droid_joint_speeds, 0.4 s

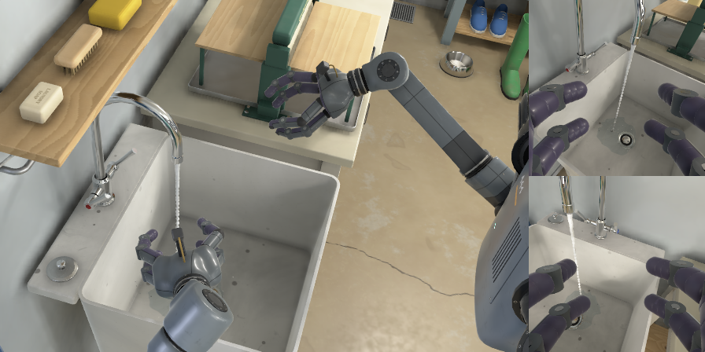R joints -19 14 39 121 -116 67 -143, 568 -409 1115, 83 25 -50, 37 -92 15, 71, tips 22 -50 176, 22 40 176, -22 40 176, -22 -40 176. L joints 14 29 -17 102 -104 58 -130, 652 15 1117, 42 -78 -46, -85 -52 11, 72, tips 22 51 176, 22 -40 176, -22 -40 176, -22 40 176. Torso joints 791. Camera 399 691 2072, 11 -68 -73, -96 -26 10

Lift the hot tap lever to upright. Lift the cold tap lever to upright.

[0.47, 0.10, -0.45, -0.53, -0.28, -0.06, 0.15, 0.78, 0.000, 0.042, 0.000, 0.000, -0.039, 0.000, 0.000, -0.039, 0.000, 0.000, 0.039, 0.000, 0.17, -0.32, -0.29, -0.20, -0.98, -0.26, 0.67, 0.77, 0.000, -0.040, 0.000, 0.000, 0.039, 0.000, 0.000, 0.039, 0.000, 0.000, -0.039, 0.000, -0.001]
